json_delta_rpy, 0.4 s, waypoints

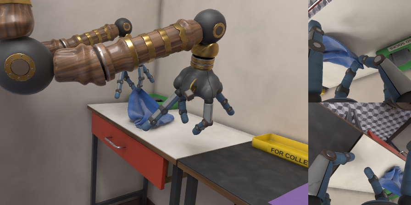R 597 -297 905, 17 24 -95, 17 95 27, 42, tips 0 -30 178, 146 0 158, 0 31 179, -146 0 157. L 698 185 936, 27 -6 -96, -23 96 -13, 1, tips 0 10 179, 123 0 175, 1 -11 178, -123 0 174. Base. Camera 95 -779 1096, 59 79 -19, 81 -58 8

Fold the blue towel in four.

{"right": {"position": {"x": 0.7, "y": 0.1, "z": -0.5}, "rotation": {"roll": 0.0, "pitch": 0.1, "yaw": 0.0}, "grip": 0.22, "thumb": {"thumb_x": 0.0, "thumb_y": -0.1, "thumb_z": 0.0}, "index": {"index_x": -0.1, "index_y": 0.0, "index_z": 0.1}, "middle": {"middle_x": 0.0, "middle_y": 0.6, "middle_z": -0.7}, "ring": {"ring_x": -0.3, "ring_y": 0.0, "ring_z": 0.0}}, "left": {"position": {"x": 6.8, "y": -7.4, "z": 98.0}, "rotation": {"roll": -5.0, "pitch": -11.8, "yaw": 14.0}, "grip": 0.00, "thumb": {"thumb_x": 0.0, "thumb_y": -23.3, "thumb_z": -16.0}, "index": {"index_x": 5.9, "index_y": 0.0, "index_z": -4.4}, "middle": {"middle_x": -0.9, "middle_y": 33.1, "middle_z": -24.3}, "ring": {"ring_x": -0.5, "ring_y": 0.0, "ring_z": -0.8}}}
